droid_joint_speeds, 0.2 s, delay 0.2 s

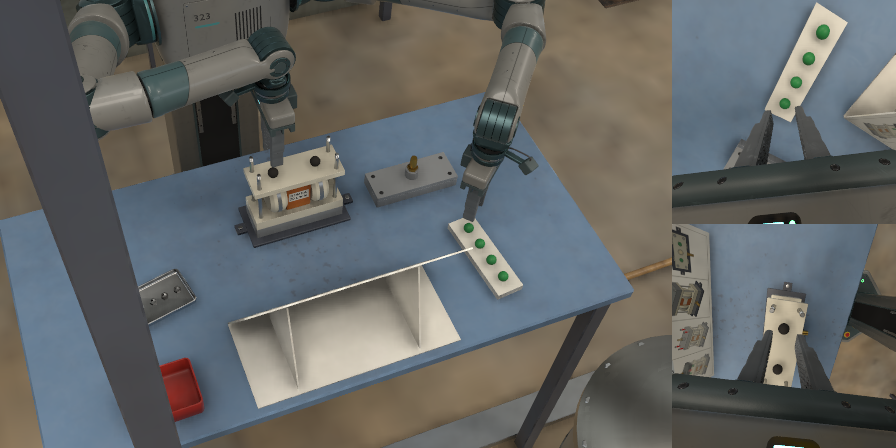R joints 113 21 -87 115 -66 91 6, 456 -23 1105, 0 0 -100, -100 3 0, 35. L joints 100 50 -98 93 96 -89 -99, 639 347 973, 0 0 -100, 63 -78 0, 35. Torso joints 671. Base. Camera 1532 -394 2420, -53 26 -81, 39 92 3

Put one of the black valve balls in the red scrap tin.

[-0.12, -0.01, -0.08, 0.08, -0.16, -0.08, 0.06, 0.73, 0.00, 0.00, 0.00, 0.00, 0.00, 0.00, 0.00, 0.73, 0.000, 0.000, 0.000, 0.00]
